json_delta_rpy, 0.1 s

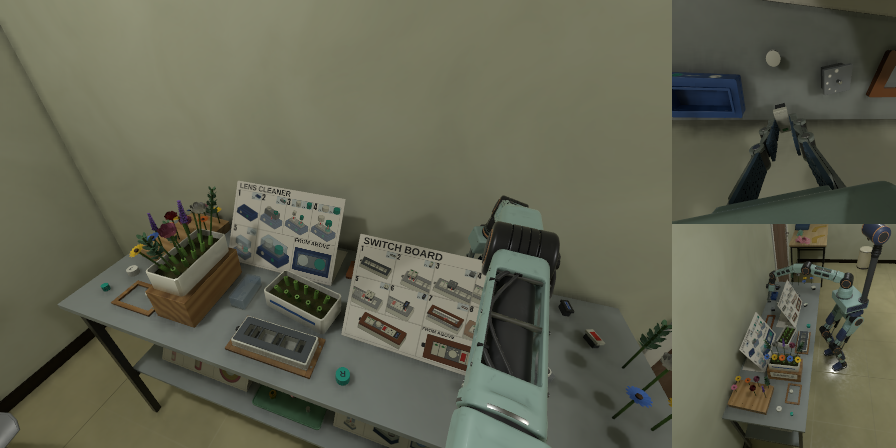R 663 -422 860, 28 -5 -96, 16 99 0, 21. Base. Camera 7 123 1536, 81 -11 -57, -14 -99 0

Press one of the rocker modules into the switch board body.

{"arm": {"position": {"x": -1.0, "y": 5.7, "z": 23.1}, "grip": 0.00}}
